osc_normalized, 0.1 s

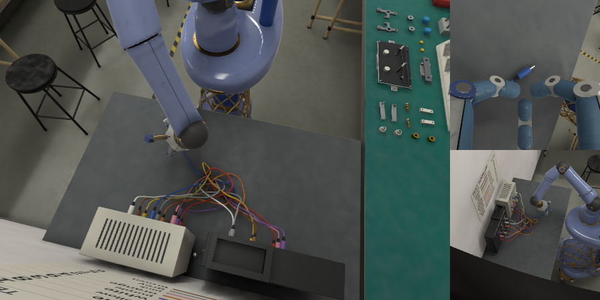R 401 -56 63, -31 -40 -86, -95 18 26, 15, tips 0 -16 133, 13 8 133, -13 7 133. Base. Camera 727 165 809, -39 -7 -92, -22 98 2

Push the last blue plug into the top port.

[-0.007, 0.003, -0.063, -0.011, 0.008, -0.021, 0.79, 0.000, 0.000, 0.000, 0.000, 0.000, 0.000, 0.000, 0.000, 0.000, 0.000, 0.000, 0.000]
